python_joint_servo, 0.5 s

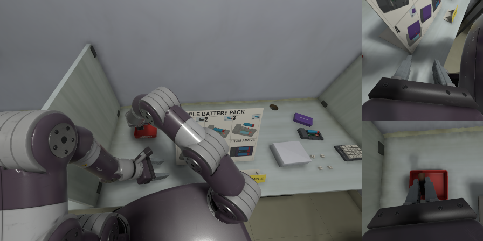R joints -34 49 10 85 112 -20 97, 566 66 96, 55 -1 -84, -3 -100 0, 17. L joints -13 -4 46 135 107 44 5, 249 -3 154, 9 -70 -71, -99 -14 1, 54. Torso joints 654. Base. Camera 15 -19 773, 59 -16 -79, -26 -96 0
right.servo_j([-0.592, 0.859, 0.168, 1.487, 1.961, -0.349, 1.701])
right.gripper.move(0.017)
left.servo_j([-0.218, -0.073, 0.797, 2.356, 1.862, 0.761, 0.094])
left.gripper.move(0.054)
torso.move(0.654)
base.move(0.000, 0.000, 0.000)

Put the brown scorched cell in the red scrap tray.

right.servo_j([-0.567, 0.891, 0.240, 1.429, 1.827, -0.320, 1.819])
right.gripper.move(0.000)
left.servo_j([-0.217, -0.070, 0.796, 2.354, 1.860, 0.761, 0.095])
